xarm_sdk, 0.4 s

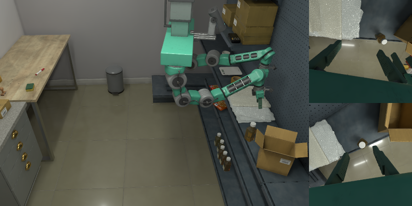R 592 -66 1138, 24 0 -97, -1 -100 0, 66. L 613 121 1199, 0 0 -100, 0 -100 0, 104. Base. Camera 67 -1665 2282, -11 79 -60, 99 14 0
right.set_servo_cartesian([592.3, -66.0, 1138.5, 179.9, -13.8, -0.3])
right.set_gripper_position(539)
left.set_servo_cartesian([612.7, 121.5, 1198.8, 180.0, 0.0, 0.0])
left.set_gripper_position(850)
base.move(0.0, 0.0, 0.0)

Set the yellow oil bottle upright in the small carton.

right.set_servo_cartesian([592.1, -66.2, 1112.0, 179.9, -13.8, -0.4])
left.set_servo_cartesian([613.1, 121.4, 1171.4, 180.0, 0.0, 0.0])
base.move(0.0, -0.1, 0.0)
